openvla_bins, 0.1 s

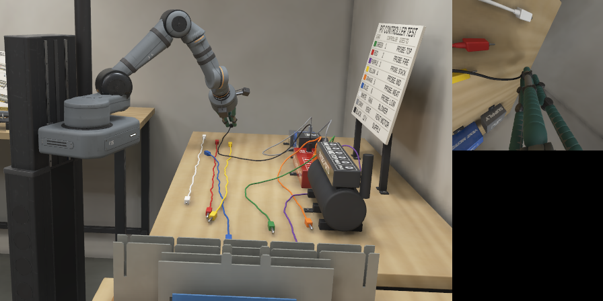R 19 -111 2234, 18 49 86, -85 -37 38, 16. Base. Camera 1347, 3 -97 -23

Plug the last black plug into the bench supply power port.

132 125 126 121 120 117 0 128 128 128
